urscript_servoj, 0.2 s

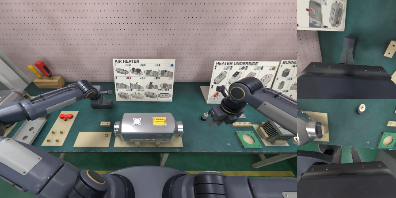R joints 96 28 111 116 -45 85 17, 321 -309 192, 0 0 -100, 17 -99 0, 30. L joints 55 42 67 106 -83 51 -44, 544 291 109, 49 1 -87, -87 -1 -49, 0. Torso joints 517. Base. Head 0 49. Camera 50 0 678, 66 0 -75, 0 -100 0
servoj([1.6773, 0.4892, 1.9363, 2.0301, -0.7881, 1.4817, 0.3051]) # right
rq_move(185) # right
servoj([0.9614, 0.7290, 1.1680, 1.8417, -1.4522, 0.8977, -0.7729]) # left
rq_move(254) # left
set_torso([0.517])
set_base([0.000, 0.000, 0.0000])
set_head([0.0011, 0.8509])

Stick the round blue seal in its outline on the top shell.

servoj([1.6801, 0.4900, 1.9410, 2.0291, -0.7869, 1.4846, 0.3050]) # right
servoj([0.9189, 0.6842, 1.2245, 1.7805, -1.2493, 1.0746, -0.8780]) # left
rq_move(255) # left
set_base([0.000, 0.000, -0.0001])
set_head([0.0000, 0.8509])
